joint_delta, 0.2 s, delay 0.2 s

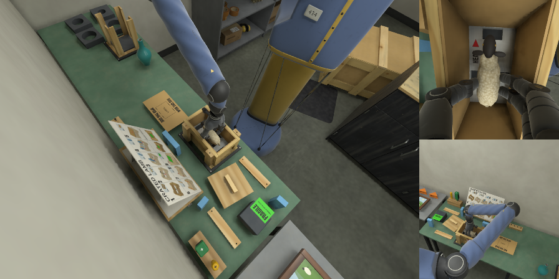R joints 97 41 -122 113 -62 -7 1, 668 -242 136, 2 -1 -100, -92 38 -2, 38, tips 0 -31 176, 15 29 178, -15 30 178. Torso joints 863. Base. Camera 1121 -84 1059, -40 -15 -90, -47 88 6

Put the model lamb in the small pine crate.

R504501500508497493506502t500499500i500501500m500501500
